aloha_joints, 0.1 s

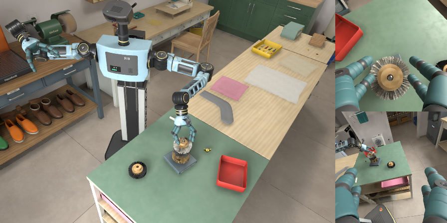R joints 49 78 2 105 -51 85 -97, 415 -286 505, 44 78 -44, 78 -58 -25, 112, tips 19 -66 131, 19 66 131, -19 66 131, -19 -66 131. L joints 74 84 -72 113 -119 72 -33, 520 436 201, 51 23 -83, 41 -91 0, 61, tips 19 39 131, 19 -39 131, -19 -39 131, -19 39 131. Torso joints 752. Base. Camera 1349 393 1158, -73 -5 -68, -13 99 7
[1.291, 1.468, -1.261, 1.971, -2.070, 1.256, -0.582, 0.55, 0.019, 0.039, 0.131, 0.019, -0.039, 0.131, -0.019, -0.039, 0.131, -0.019, 0.039, 0.131, 0.848, 1.354, 0.036, 1.825, -0.892, 1.478, -1.690, 1.00, 0.019, -0.066, 0.131, 0.019, 0.066, 0.131, -0.019, 0.066, 0.131, -0.019, -0.066, 0.131, 0.752, 0.000, 0.000, 0.000]

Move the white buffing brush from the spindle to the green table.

[1.281, 1.474, -1.268, 1.970, -2.076, 1.239, -0.579, 0.40, 0.019, 0.027, 0.131, 0.019, -0.027, 0.131, -0.019, -0.027, 0.131, -0.019, 0.027, 0.131, 0.849, 1.354, 0.035, 1.825, -0.892, 1.478, -1.689, 1.00, 0.019, -0.066, 0.131, 0.019, 0.066, 0.131, -0.019, 0.066, 0.131, -0.019, -0.066, 0.131, 0.752, 0.000, 0.000, 0.000]
